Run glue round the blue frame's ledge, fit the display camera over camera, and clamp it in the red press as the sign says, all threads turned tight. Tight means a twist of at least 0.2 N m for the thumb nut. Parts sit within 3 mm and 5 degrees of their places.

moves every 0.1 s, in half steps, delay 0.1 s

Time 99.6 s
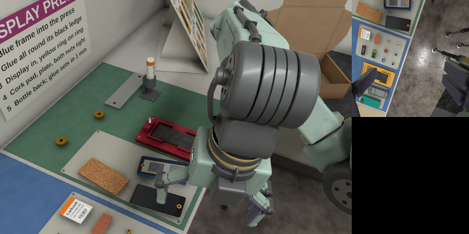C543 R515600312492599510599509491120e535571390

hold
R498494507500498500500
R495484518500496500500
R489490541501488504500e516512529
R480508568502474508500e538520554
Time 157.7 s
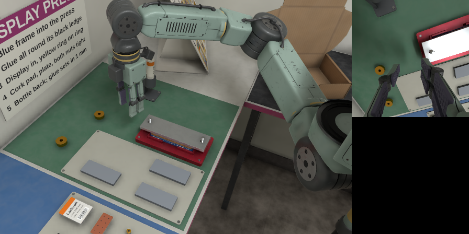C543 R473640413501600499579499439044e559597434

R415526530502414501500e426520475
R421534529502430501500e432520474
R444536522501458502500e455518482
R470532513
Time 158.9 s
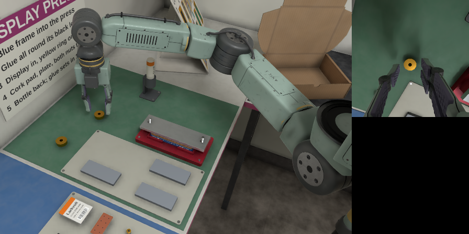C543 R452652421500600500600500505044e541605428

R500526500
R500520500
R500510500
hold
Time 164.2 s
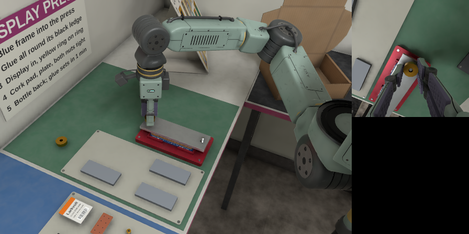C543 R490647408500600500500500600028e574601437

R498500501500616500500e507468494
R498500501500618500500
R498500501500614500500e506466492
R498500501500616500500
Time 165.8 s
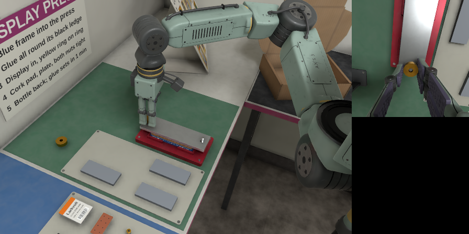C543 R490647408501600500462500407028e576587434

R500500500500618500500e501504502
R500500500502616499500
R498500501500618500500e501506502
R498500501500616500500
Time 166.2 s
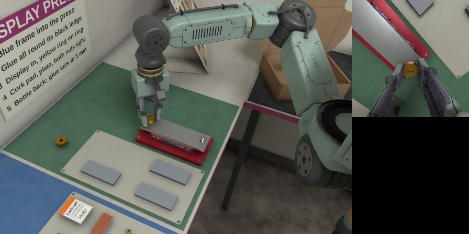C543 R490647408500600500402500482028e576587434

R498500501502616499500
R498500501502600499500e500500500
R498500501500582500500e499512504
R498500501500562500500
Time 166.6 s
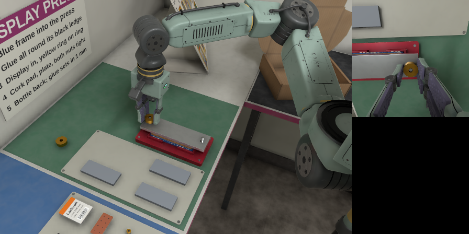C543 R490647408500600500414500552028e576586434

R500500500500540500510
R500500500500520500500
R500500500500506500500
hold
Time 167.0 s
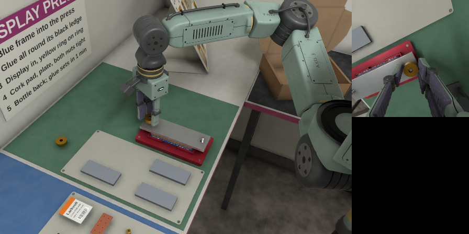C543 R490647408500600499436500577035e577585433

hold
hold
R500500500500450500500
R501500502500400500500
R501502502500384500500e495534510
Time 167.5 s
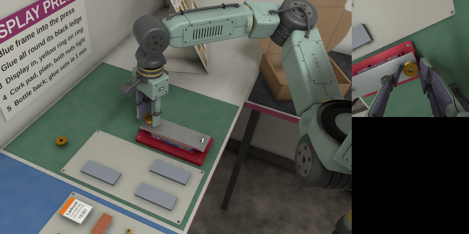C543 R490647408500600500426500567038e576587434

R500500500500384500500
R500500500500382500500e494530508
R499500502500382500500
R498500501500384500500e493528506
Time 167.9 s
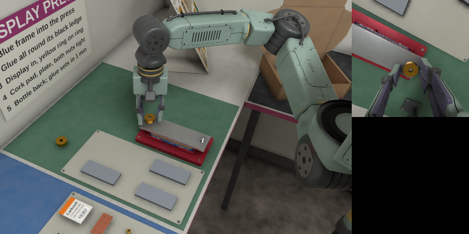C543 R490647408500600499401500485038e575595436

R500502500500384500500
R500500500502384499500e495522504
R498500501500384500500e496510501
R500500500500382500500e501488498
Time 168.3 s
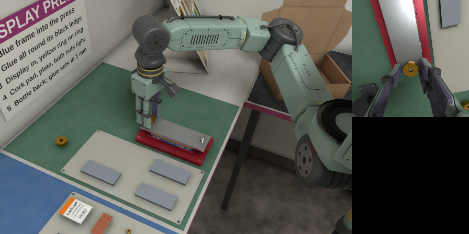C543 R490647409500600500449500414038e574601437

R500500500500384500500
R500500500500384500500e497518503
R498502501500382500500e502494499
R498500501500380500500e504488499
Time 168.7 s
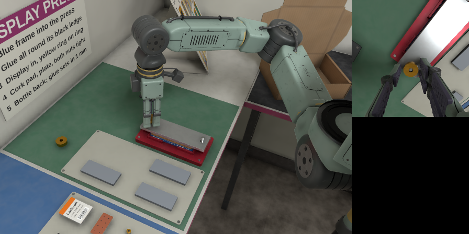C543 R489647409500600500534500406038e573602437

R499498498500380500500e498506501
R499500498500380500500e498506501
R499500498500380500500e504490499
R499500498500382500500e500498500
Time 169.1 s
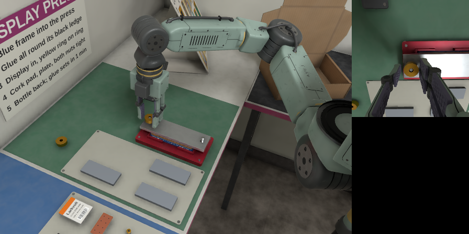C543 R489647408500600500595500468038e573601437

R500500500500382500500
R500500500500382500500e500500500
R500500500500382500500e506486498
R502500499500384500500e502504501
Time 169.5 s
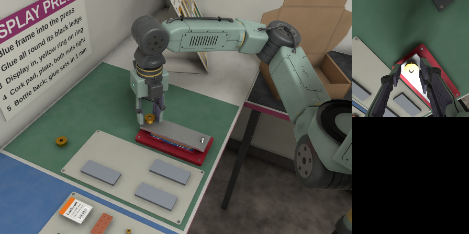C543 R489647408500600500584500554038e573602437

R502500499500386500500
R500500500500400500500e497520503
R500500500500416500500
R500500500500440500500
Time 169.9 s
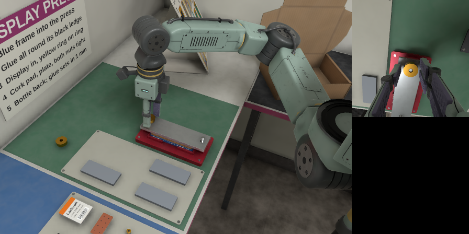C543 R489647408500600500516500599038e573604438

R500502500500462500486
R500500500500482500500
R500500500500494500500
R500500500
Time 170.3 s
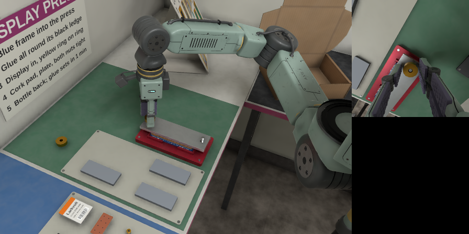C543 R489647408500600500484500599033e572607438

hold
hold
R500500500500500500493
R500500500500500500504
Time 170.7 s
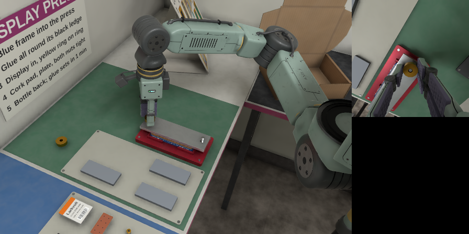C543 R489647408500600500483500599028e572607438

hold
hold
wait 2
R499500498500550500500e504486499
R499500498500598500500e508474498
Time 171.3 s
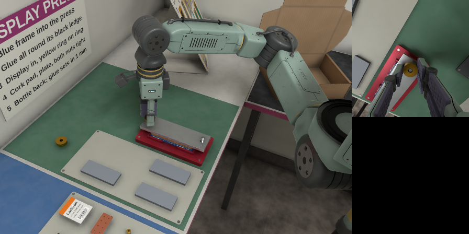C543 R489647408500600500488500599028e572607438

R500500500500614500500
R498500501500616500500e505474496
R498500501500618500500
R498500499500620500500e507470496
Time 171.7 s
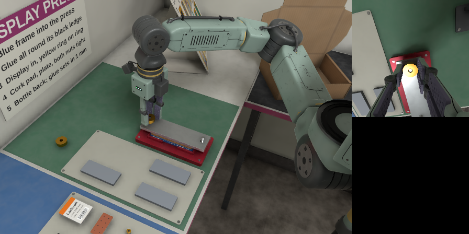C543 R489647408500600500568500573028e574601437

R498500499500618500500
R498500501500616500500e507468494
R498500501500616500500
R498500501500616500500e504464491
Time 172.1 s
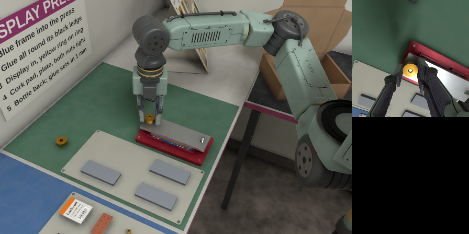C543 R490647408500600500600500494028e575595436

R496500501500618500500
R496500501501618502500e503464489
R498500501501618502500e502478493
R499500502501616502500e502498499
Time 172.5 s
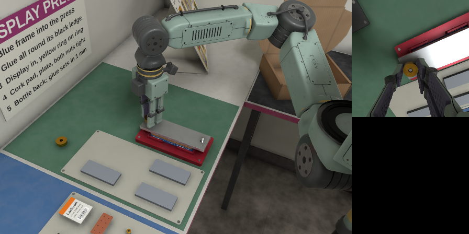C543 R490647408500600500558500418028e576588434

R499500502500618500500
R499500502500618500500e501506502
R499500502501616502500
R498500501501618502500e502500499
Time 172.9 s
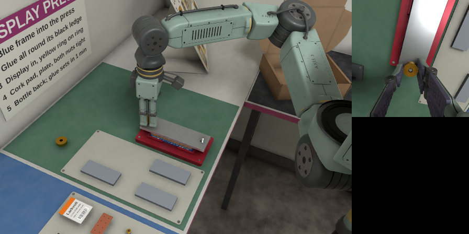C543 R490647408501600500473500404028e576587434

R500500500502618499500e500500500
R500500500500618500500
R500500500500616500500e501504502
R500500500500618500500
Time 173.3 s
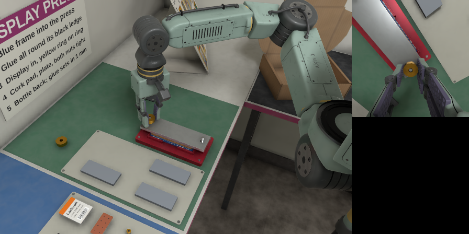C543 R490647408500600500409500459028e576586434

R500500500500620500500e499508502
R500500500500616500500
R498500501500600500500
R498500501500584500500
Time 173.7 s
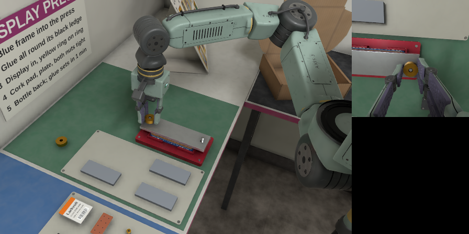C543 R490647408500600499410500543028e577587434

R498500501500562500500
R500500500500538500510
R500500500500518500500
R500500500500506500500
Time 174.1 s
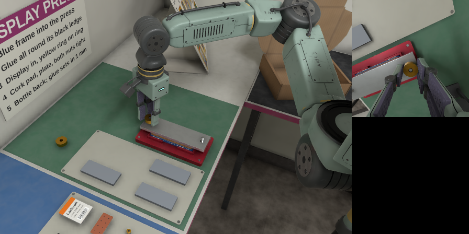C543 R490647408500600500435500576028e577584433

hold
hold
hold
hold
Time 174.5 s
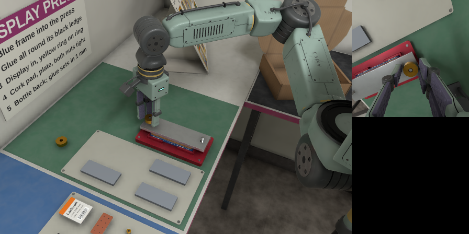C543 R490647408500600500436500576038e577583433

hold
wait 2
R500500500500450500500e495512504
R500500500500400500500
R499500502500384500500e493538512
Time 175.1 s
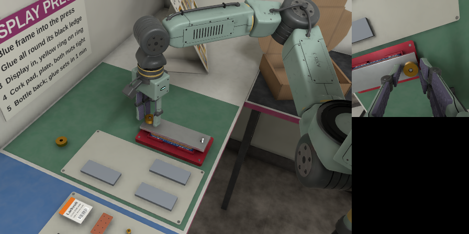C543 R490647408500600500418500557038e577584433

R501500502500384500500
R500500500500384500500e494530508
R500502500500380500500
R499502502502382499500e491530507
